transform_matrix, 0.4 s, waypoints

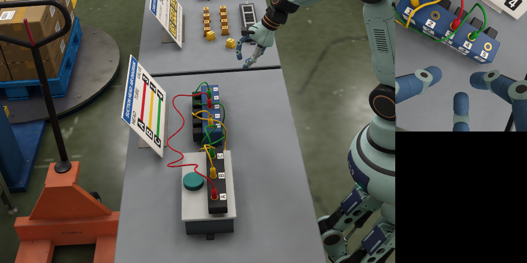R 337 -351 236, 51 -9 -86, -19 -98 -1, 29, tips 0 -32 147, 17 10 146, -13 8 147. Base. Camera 751 1121 1266, -11 -74 -66, -97 21 -7
matrix: 0.838 -0.193 0.510 0.337 -0.170 -0.981 -0.091 -0.351 0.518 -0.010 -0.855 0.236; gripper: 0.029; thumb: 0.000 -0.032 0.147; index: 0.017 0.010 0.146; middle: -0.013 0.008 0.147
base: 0.000 0.000 0.000

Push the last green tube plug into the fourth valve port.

done
